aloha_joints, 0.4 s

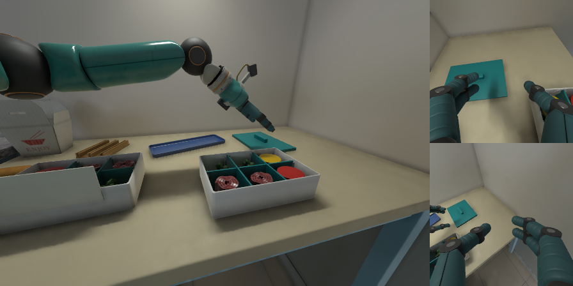R joints 71 58 -32 130 48 -92 150, 515 -149 272, 81 16 -56, 19 -98 -1, 36, tips 0 -27 145, 12 26 147, -12 26 146. L joints 60 60 -44 98 72 -47 85, 611 157 108, 58 -51 -64, -73 -67 -13, 78, tips 0 48 145, 12 -47 147, -12 -47 147. Torso joints 480. Base. Head 32 20. Camera 187 49 195, 80 49 -35, 53 -85 0
[1.041, 1.042, -0.763, 1.713, 1.257, -0.826, 1.490, 0.62, 0.000, 0.048, 0.145, 0.012, -0.047, 0.147, -0.012, -0.047, 0.147, 1.233, 1.019, -0.551, 2.270, 0.839, -1.612, 2.626, 0.28, 0.000, -0.027, 0.145, 0.012, 0.026, 0.147, -0.012, 0.026, 0.146, 0.480, 0.000, 0.000, 0.000, 0.554, 0.355]

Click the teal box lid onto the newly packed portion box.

[1.038, 0.929, -0.724, 1.355, 1.460, -0.713, 1.116, 0.62, 0.000, 0.048, 0.145, 0.012, -0.046, 0.147, -0.012, -0.047, 0.147, 1.236, 1.022, -0.552, 2.272, 0.840, -1.611, 2.628, 0.28, 0.000, -0.028, 0.146, 0.012, 0.026, 0.147, -0.012, 0.026, 0.146, 0.479, 0.000, 0.000, 0.000, 0.554, 0.355]
